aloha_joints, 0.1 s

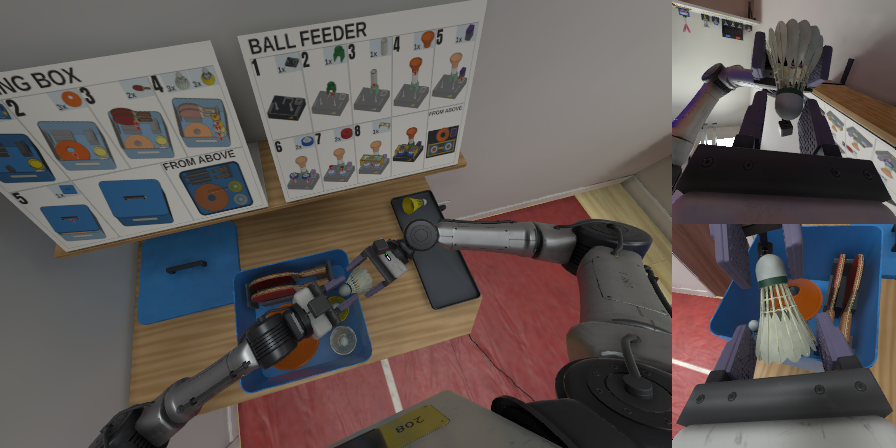R joints 33 59 -71 122 116 -42 101, 299 -118 1055, -22 89 -41, 97 24 0, 65. L joints 20 31 -68 133 26 -33 5, 282 -66 1103, 24 -93 -27, 97 24 1, 36. Torso joints 529. Base. Head -21 67. Camera 215 -21 1654, 37 -14 -92, -35 -94 0
[0.348, 0.549, -1.190, 2.315, 0.452, -0.581, 0.091, 0.39, 0.575, 1.024, -1.232, 2.127, 2.020, -0.728, 1.760, 0.69, 0.529, 0.000, 0.000, 0.000, -0.359, 1.162]

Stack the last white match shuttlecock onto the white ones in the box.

[0.350, 0.535, -1.193, 2.303, 0.449, -0.584, 0.090, 0.39, 0.578, 1.025, -1.235, 2.130, 2.012, -0.727, 1.767, 0.68, 0.529, 0.000, 0.000, 0.000, -0.359, 1.162]
